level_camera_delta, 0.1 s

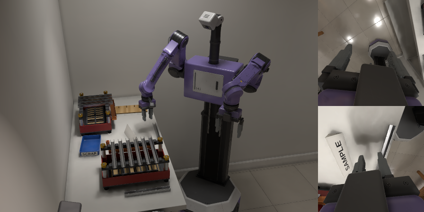R -81 993 1754, -1 100 1, 86 0 51, 34. L 317 814 1298, 0 100 0, -86 0 50, 94. Base. Camera 1975, 0 46 89, 100 1 0

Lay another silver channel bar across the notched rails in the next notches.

R516508485499510499500 L500500500 B500500500
